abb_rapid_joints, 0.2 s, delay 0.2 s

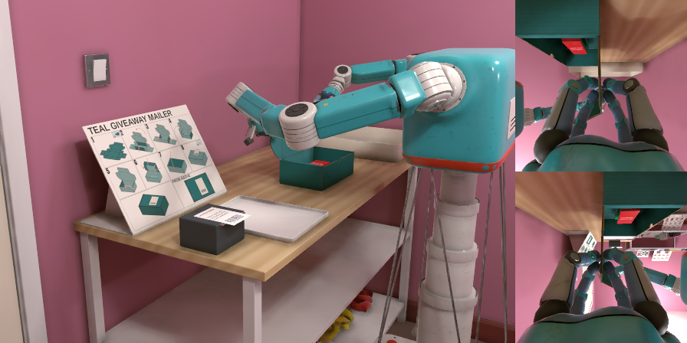R joints 68 62 -69 82 140 -55 -119, 535 -183 186, 5 82 -57, -69 44 58, 12, tips 0 -12 123, 13 0 124, 0 14 124, -12 0 124. L joints 59 44 -43 74 115 -72 -109, 547 134 183, -3 -81 -58, 72 38 -57, 14, tips 0 13 123, 13 0 124, 0 -14 124, -14 0 123. Torso joints 442. Base. Camera -304 1642 535, 50 -82 -27, -86 -52 0
T_ROB_R: MoveAbsJ [68.4,61.9,-69.2,82.3,140.5,-55.0,-119.1], vmax, fine, tool0;
T_ROB_R: g_MoveTo 11.9;
T_ROB_R: Set_thumb [0.0,-11.8,123.3];
T_ROB_R: Set_index [12.7,0.0,124.2];
T_ROB_R: Set_middle [0.0,13.5,123.7];
T_ROB_R: Set_ring [-12.3,0.0,123.8];
T_ROB_L: MoveAbsJ [58.7,44.5,-42.7,74.1,115.0,-71.5,-109.3], vmax, fine, tool0;
T_ROB_L: g_MoveTo 13.5;
T_ROB_L: Set_thumb [0.0,13.2,123.0];
T_ROB_L: Set_index [13.4,0.0,123.9];
T_ROB_L: Set_middle [0.0,-13.7,123.5];
T_ROB_L: Set_ring [-13.5,0.0,123.5];
Set_torso [442.3];
Set_base [0.0,0.0,0.0];

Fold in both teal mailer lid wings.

T_ROB_R: g_MoveTo 0.0;
T_ROB_R: Set_thumb [0.0,-3.9,119.1];
T_ROB_R: Set_index [-1.7,0.0,116.4];
T_ROB_R: Set_middle [0.0,0.4,116.8];
T_ROB_R: Set_ring [0.7,0.0,116.7];
T_ROB_L: g_MoveTo 0.0;
T_ROB_L: Set_thumb [0.0,4.1,118.9];
T_ROB_L: Set_index [-1.4,0.0,116.3];
T_ROB_L: Set_middle [0.0,0.3,116.8];
T_ROB_L: Set_ring [0.5,0.0,116.7];
